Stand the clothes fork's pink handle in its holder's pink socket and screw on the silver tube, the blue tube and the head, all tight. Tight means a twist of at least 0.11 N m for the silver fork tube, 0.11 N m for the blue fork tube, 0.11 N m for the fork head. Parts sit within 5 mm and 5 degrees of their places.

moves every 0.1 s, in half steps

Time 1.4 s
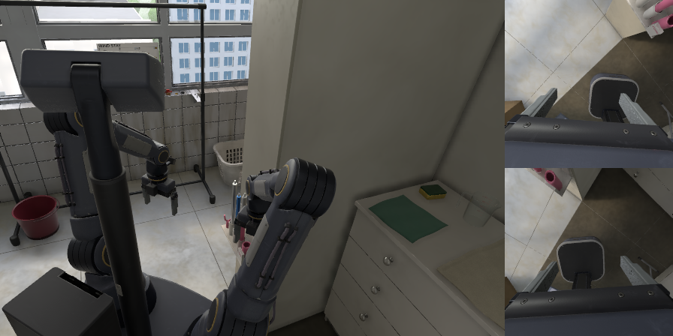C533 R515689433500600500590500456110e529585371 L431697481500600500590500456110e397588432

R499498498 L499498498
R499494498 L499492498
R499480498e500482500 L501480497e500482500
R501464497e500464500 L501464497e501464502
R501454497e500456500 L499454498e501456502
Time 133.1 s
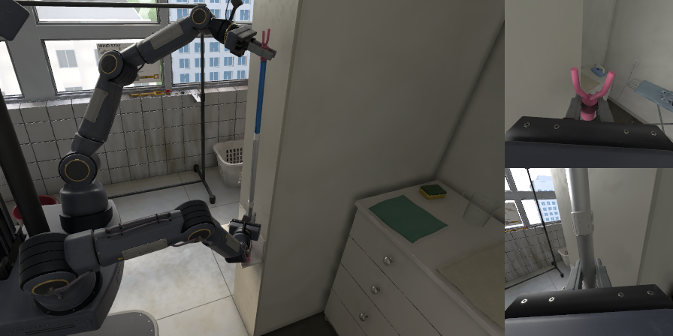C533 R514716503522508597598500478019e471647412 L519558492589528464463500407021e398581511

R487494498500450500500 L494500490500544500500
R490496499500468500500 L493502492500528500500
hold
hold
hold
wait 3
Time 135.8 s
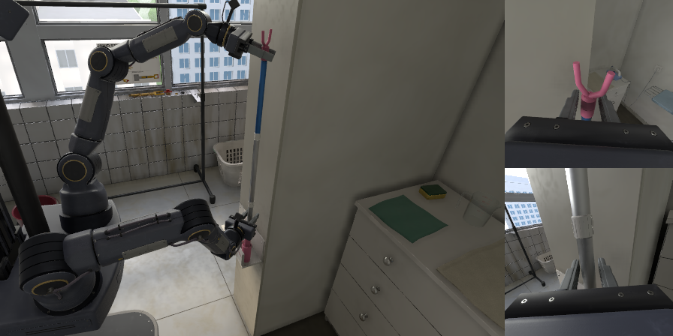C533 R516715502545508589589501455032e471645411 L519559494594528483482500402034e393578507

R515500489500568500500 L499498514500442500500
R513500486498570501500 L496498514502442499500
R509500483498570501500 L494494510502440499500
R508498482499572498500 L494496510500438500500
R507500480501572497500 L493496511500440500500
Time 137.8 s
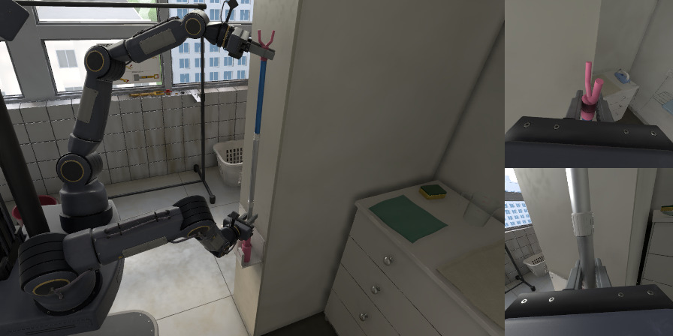C533 R516716502549508587587500450019e470644414 L519558494595528487487500401021e392576504

R485494506502432499500e504508491 L496502484500558500500
R484494504500432500500e503526498 L494502485500558500500
R485496502500440500500e500540504 L494502485500552500500
R488496500502452499500 L493500488500542500500
R492496498500474500500 L493502492500524500500
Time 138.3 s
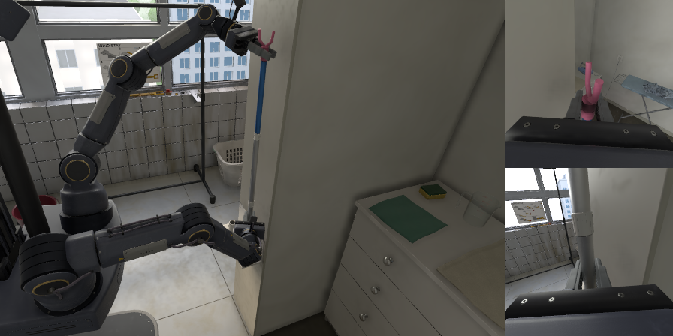C533 R512716503499509600600501501019e470651414 L518558492581527448446500416021e405585513

R496496498500490500500 L495502496500510500500
hold
hold
R499496498502502499513 L498502497500500500513
R502496499502506499500 L501502497500496500500
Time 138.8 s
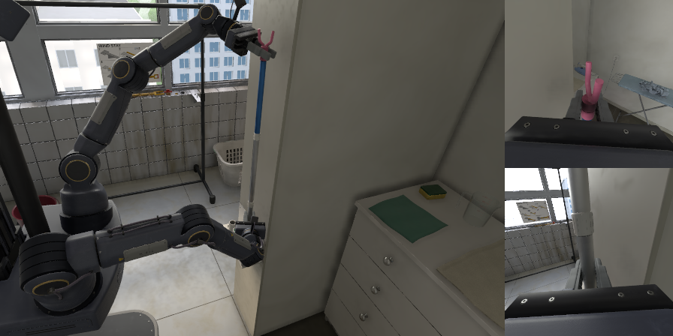C533 R512716503498509600600500502019e470652414 L518558491580527446444500417021e406586513

R504496500502516499500 L502502499501486502500
R508496498502532499500 L502502503501474502500
R511494496502550499500 L501496506500458500500
R513496495500562500500 L500498509500446500500
R512498493498568501500e494480510 L500498512500440500500
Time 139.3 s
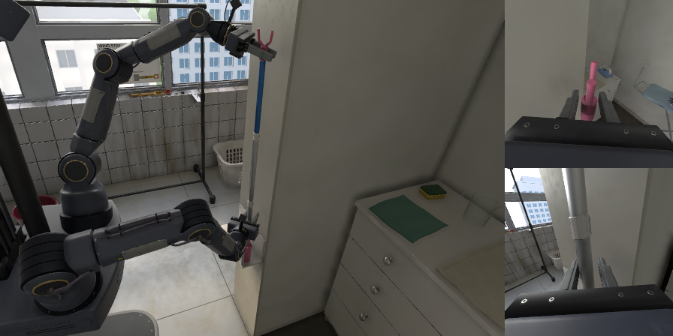C533 R515715503539508592592500461032e471645411 L519559494593528477477500403034e396579509

R513502490498570501500e483490535 L499498514500440500500
R514500488500570500500 L499498514502440499500
R513500486500570500500 L496498514502440499500
R509500483500572500500 L495498512500438500500e527494446
R508498482499572498500 L493496513500440500500
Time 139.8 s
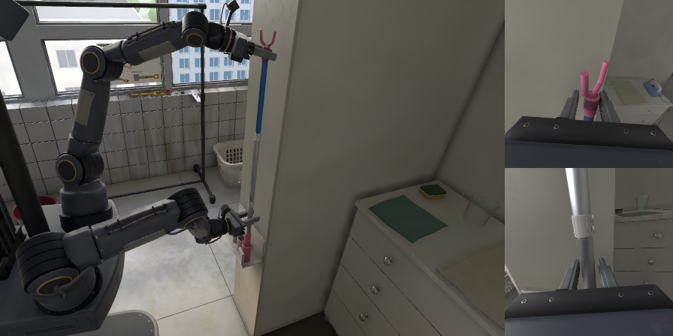C533 R519715499587509549549500413032e465646424 L519559498591528531532500405034e393574495

R508498482499572498500 L493496511502438499500
R504498482500570500482 L492496509502440499482
R499498482502560499500 L491496505500450500500
R498498485502544499500 L490498503500462500500
R498498492500522500500
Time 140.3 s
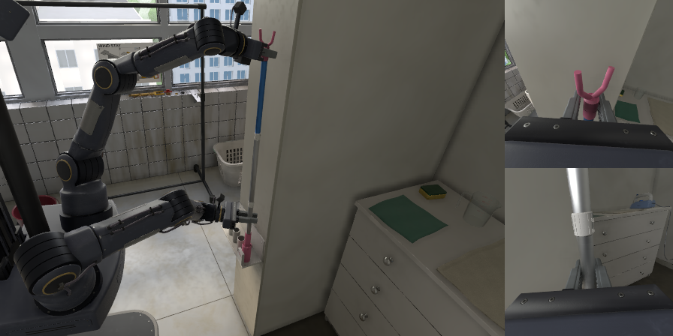C533 R520716496600509499499500400019e454658437 L517559501569528567569500428022e408577479

R499496498499502498500 L495498496502498499500
R499496503501484497500 L500498496500512500500
R499496507502470499492 L502498492500526500500
R500496512502452499500 L504500491500542500492
R496494514502436499500e546452447 L504500486500554500500
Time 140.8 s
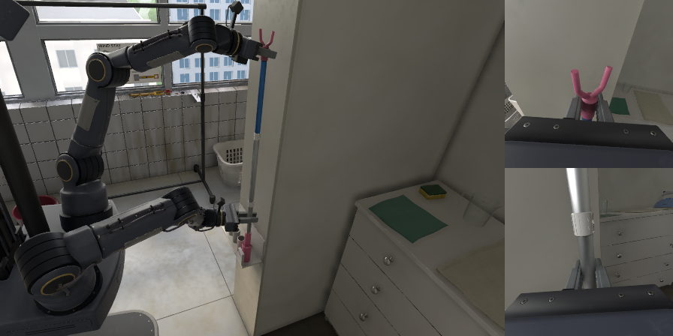C533 R520716497598509520520500402019e458652433 L518559500580528553556500417021e401574485

R493494516502430499500 L505500484500560500500
R492494514502428499500 L503502480500562500500
R490494515502430499500 L501502481500560500500
R486494512502428499500 L501502481500560500500
R485494511502430499500 L499502482501560502500
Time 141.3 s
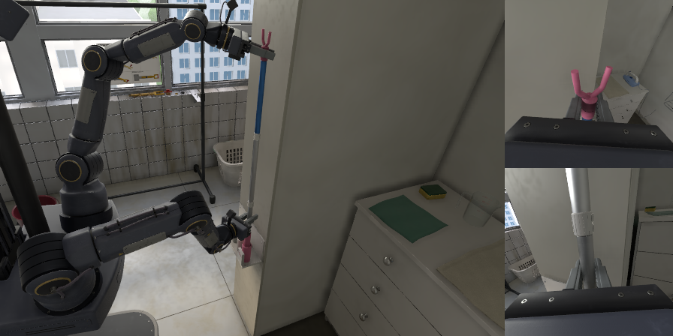C533 R517716502560508580580500440019e468644418 L519559495596528498498500400021e391575501

R486494508502430499500 L497500483500560500500
R485494506502430499500 L495500482500560500500
R483494503501430497500 L493500483500560500500
R485496502499440498500 L492500486500552500500
R488496500500456500500 L494500490500540500500
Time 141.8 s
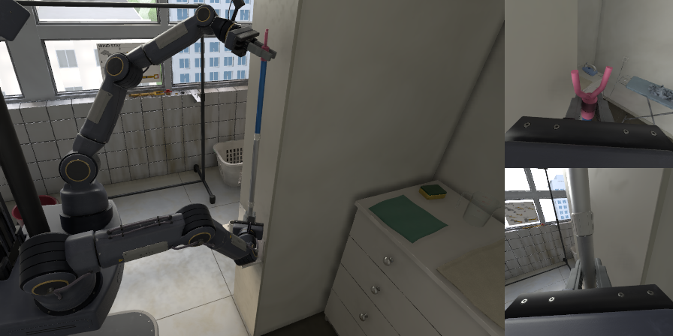C533 R513716503508509599600500492019e471650412 L518559492584528454452500412021e402584513

R492496498500474500500 L493500492500522500500
hold
hold
hold
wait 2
R499496498500502500513 L498500497500500500513
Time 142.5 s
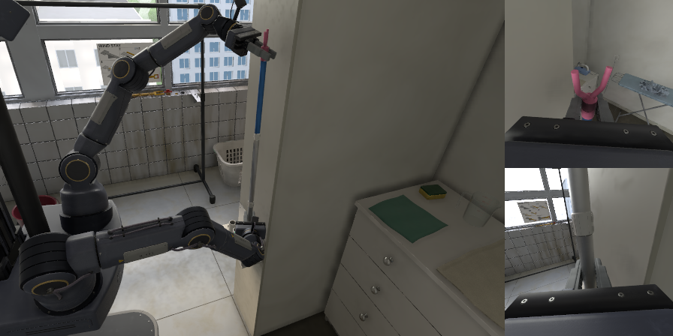C533 R512716503497509600600500503019e471653413 L518559492580528446444500417021e406586513

R502496499502506499500 L498500497500496500500
R504496500502518499500 L500500500500486500500
R508494498500532500500 L502500503500474500500
R512494498500548500500 L503500505500458500500
R515496494500562500500e500470496 L500496509500444500500
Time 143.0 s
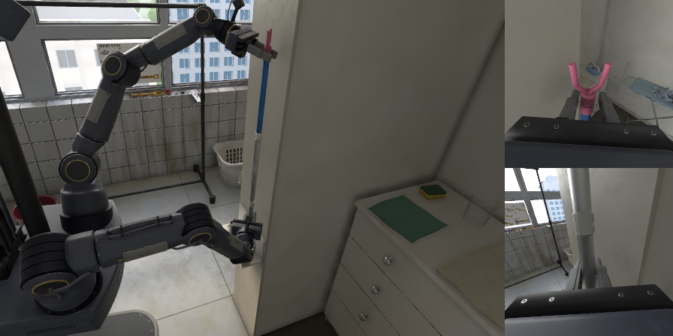C533 R514715503521508597598500479024e472647410 L519559493588528462461500408034e399581511

R511498491500566500500 L498496513500442500500
R511502491500568500500 L498498513500442500500
R512502489500568500500 L499498514500442500500
R512502484498570501500 L496496514502440499500
R509500483498570501500 L495496512502440499500
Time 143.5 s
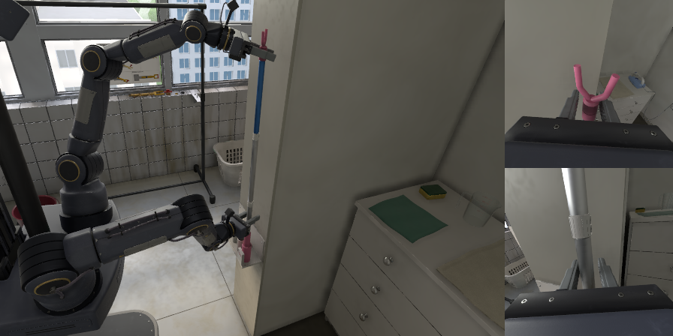C533 R518715501575509565566501425032e468645418 L519559497595529514515500401034e392574498

R509498483500572500500 L494496510499440498500
R506500483499572498500 L493496511499440498500
R503500480499572498482 L490496510502440499481
R499500482502560499500 L488496507502448499500
R498498485502544499500 L490496503500462500500
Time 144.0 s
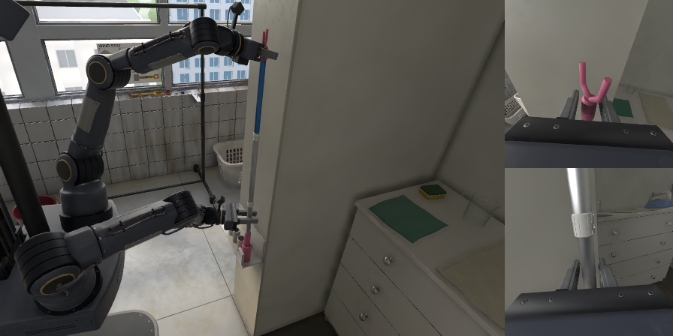C533 R520716497599509513513500401032e456657434 L518559500577528558560500420034e404575480

R497496490500524500500 L493496499500480500500
R496498498500504500500 L496498498500496500500
R499496503501486497500 L498500497502510499500
R499496507501470497500 L502500495502524499500e472488539
R500496512502452499492 L506500490500540500492
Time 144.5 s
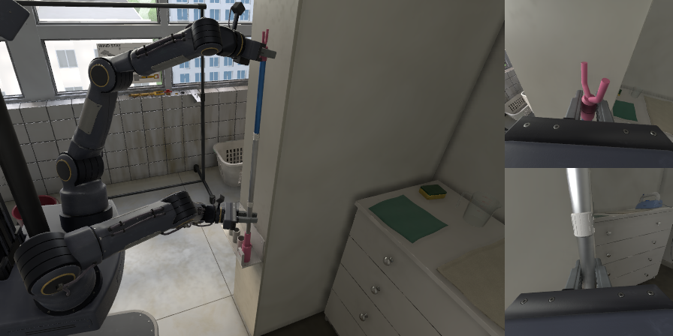C533 R520716496599509506506500400019e457657434 L517559500573527563565500424021e404575481

R497496515500438500500 L507502487501554502500
R494494515502430499500e543450439 L505502484501562502500
R492494514502428499500e541464438 L501502481499562503500
R489494513502428499500e536474438 L503502480501562502500
R486494512502428499500 L501502481500560500500
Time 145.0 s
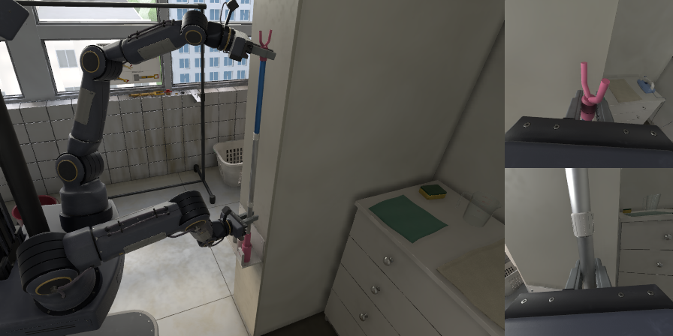C533 R518716501575509566566500425019e467645419 L519559496595528514514500401021e392574498

R485494511502432499500 L497502483500558500500
R488494507502432499500e514500472 L497502483500560500500
R485494506502430499500e504508491 L497502483500560500500
R483494503500430500500e503526498 L494500485500558500500
R484496500500440500500 L492500486500552500500
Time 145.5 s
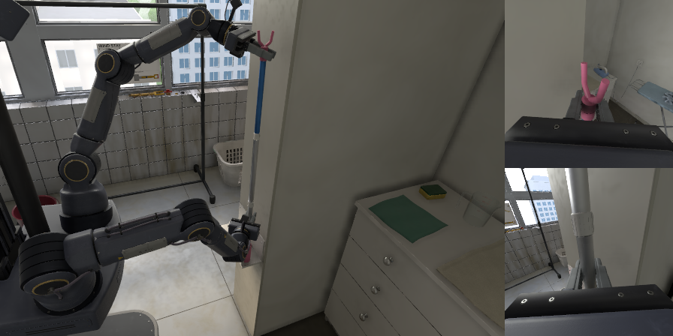C533 R514716503519508598598501481019e471647413 L519559493588528462461500408021e398581511

R489496497499454498500 L491500489500540500500
R494496497499472498500 L493500492500524500500
R498496497 L495500496500510500500
hold
L498500497
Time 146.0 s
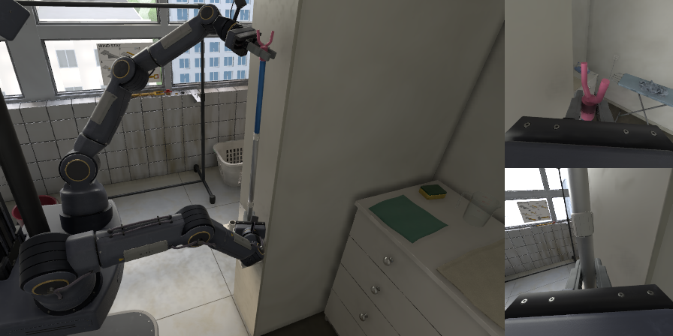C533 R512716503497509600600500503019e470652414 L518559492579528446444500417021e406586513

R500496496502500499513 L498500497500500500513
hold
R501496497500504500500 L499500498500496500500
R505496497500516500500 L500498500500486500500
R506496499502528499500 L499498503500476500500
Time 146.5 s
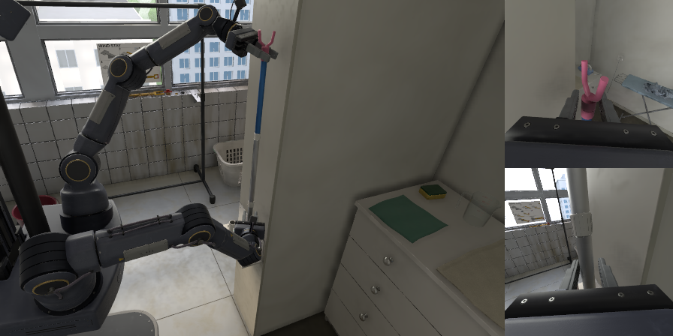C533 R513716503506508599600500494032e471651413 L518559492583528452450500414034e404585513

R508496498502544499500 L500496504500462500500
R514496497500560500500 L502498508500448500500
R515498494500568500500e493476508 L500498509502442499500
R513500490500568500500 L498498513502442499500
R514500488500572500500 L499498514500440500500
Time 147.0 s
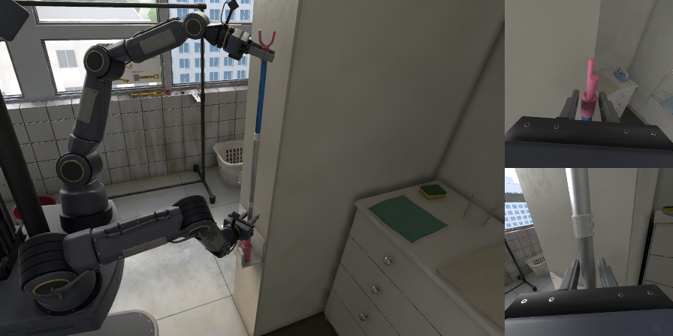C533 R517715502559508580581501441032e470644414 L519559495596528497496500400034e392576504

R513500486500572500500 L498496513500440500500
R512500484500572500500 L495498512500438500500
R511496482500572500500 L493498513500440500500
R506498483500572500500 L493496511502438499500
R505498481499570498478 L490496510502440499478
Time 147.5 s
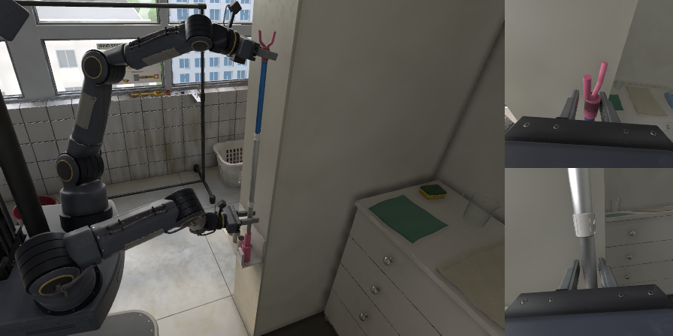C533 R520716498596509527527500404032e461650429 L518559499583528548550500414034e397574488

R503498480499562498500 L491496505502448499500
R498498485500550500500 L492498502500458500500
R499496489502526499500 L493498499500478500500
R498496497502506499500
R499496503502488499500 L498498497500510500500
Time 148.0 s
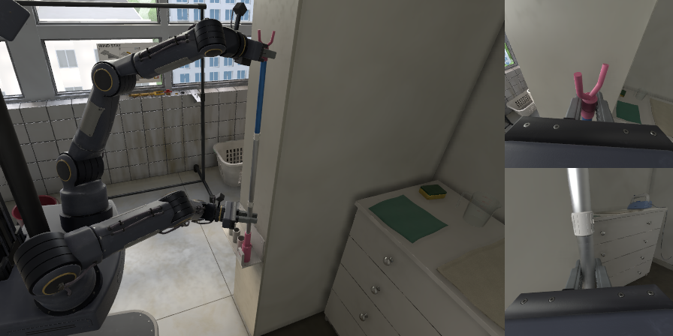C533 R520716496600509500500500400019e453659438 L517559500569528566569500428021e408577477

R498496505502472499500 L502498495500524500500
R499494510502456499500 L502498492502538499500
R499494514502440499500 L504500486500550500500
R494494515502432499500e542452444 L505500484500558500500
R492494514502432499500e540466441 L504502482500558500500
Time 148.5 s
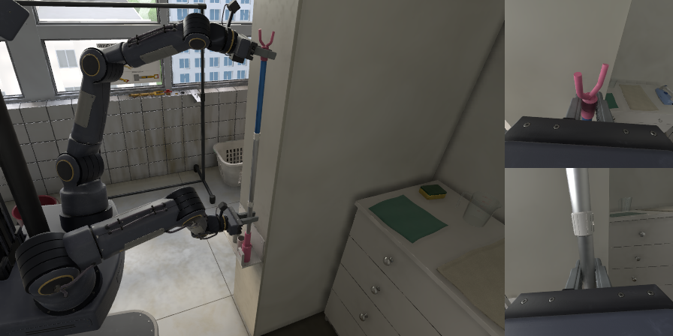C533 R519716499587509548548500412019e462648427 L519559498591528532533500406021e395573490

R492494514502432499500 L502502483500558500500
R489494513502430499500 L501502481501560502500
R485492511502430499500 L499502482501560502500
R486492508502430499500 L498500480500558500500
R485492506502430499500 L496502481500560500500
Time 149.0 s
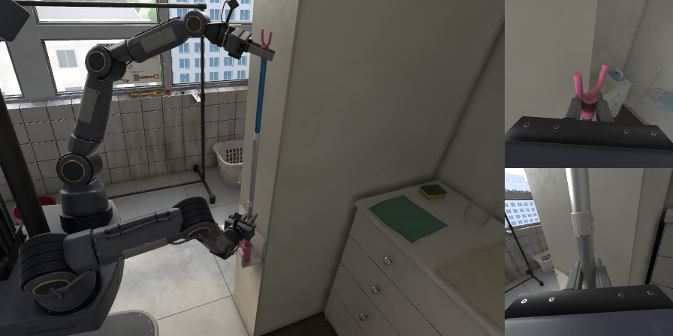C533 R515716503541509591591500459019e471644412 L519559494594528481480500402021e392577505

R484494504502432499500e507526489 L495502482500560500500
R485496502502440499500 L493502488500552500500
R487496501502452499500 L494500490500540500500
R492496498500470500500 L494500490500526500500
R494496497500482500500 L493498492500518500500
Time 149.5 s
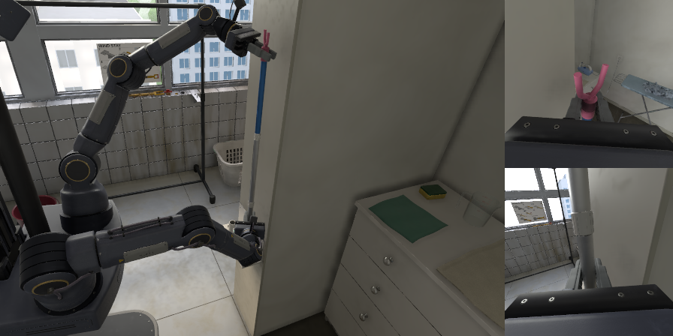C533 R512716503499509600600500501019e471652412 L518559492581528448446500416021e404584512

hold
hold
hold
R497496499500498500521 L495500496500502500519
hold
hold
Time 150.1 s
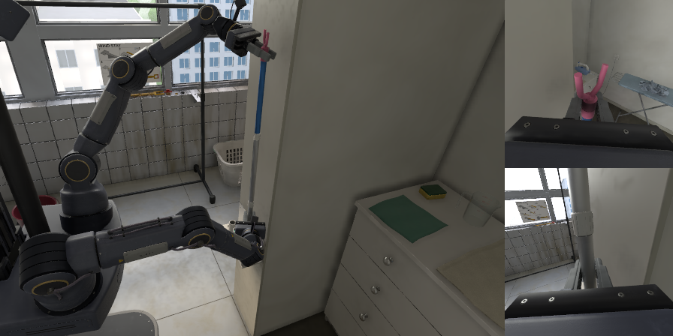C533 R512716503498509600600500502021e471652413 L518559492580528446444500417021e406585512

L498498497
R498498497
hold
R499498494502500499530 L494500501500500500530
R499498482 L483498507
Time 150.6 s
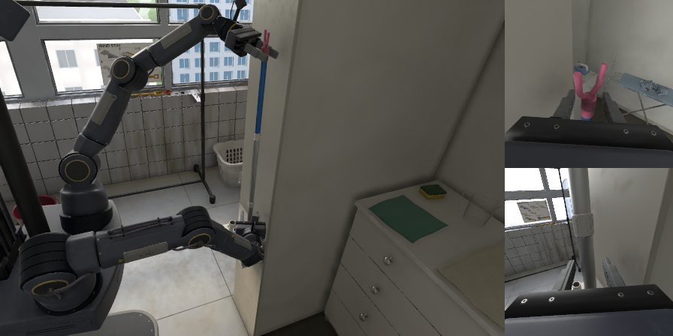C533 R512715503497509600600500503054e471652412 L517559492579528446443500418054e406586513

R498498464 L468498516
R496496440 L447498528e448492530
R492498424 L429498538e429488529
R487498411 L415498537
R478500412 L411498530
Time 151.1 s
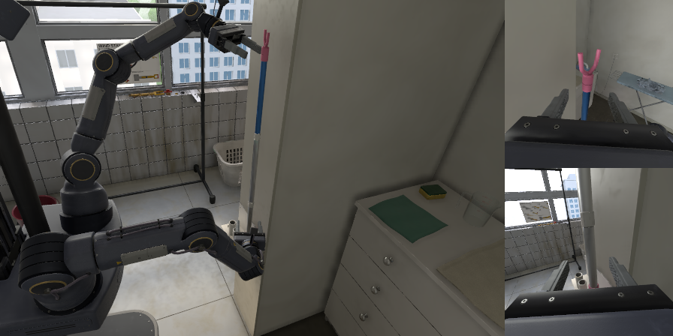C533 R511715486497508600600500503070e474646403 L502559500579528446444500417070e388582518

R472498417 L412498522
R471498429 L425500517
R480498452 L448500509
R488500470 L468500504
hold
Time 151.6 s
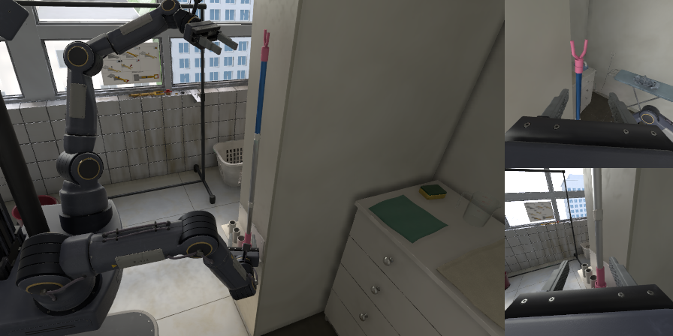C533 R505715470497508600600500503070e476640394 L485559505579528446444500417070e372577513

L495498498
hold
R497498499
hold
hold
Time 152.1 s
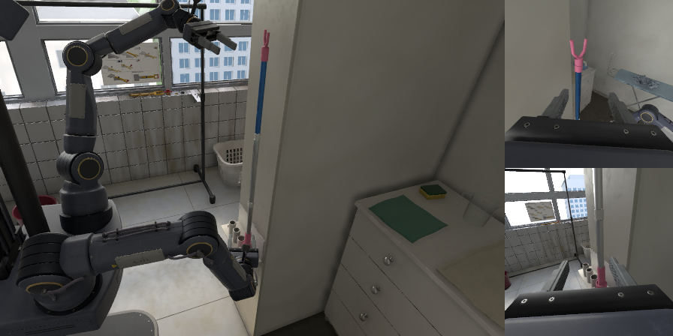C533 R505715470497508600600500503070e476640394 L485559505579528446443500418070e372577513

hold
hold
hold
hold
hold
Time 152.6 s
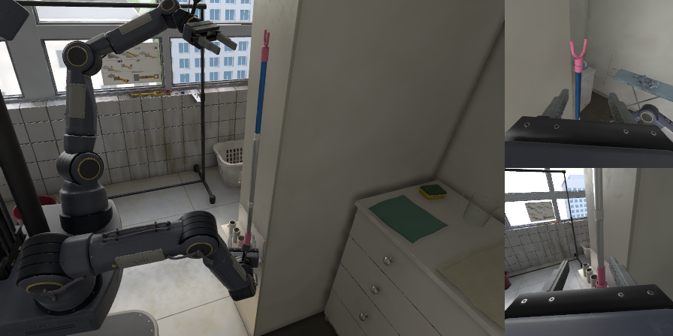C533 R505715470497508600600500503070e476640394 L485559505579528446443500418070e372577513

done
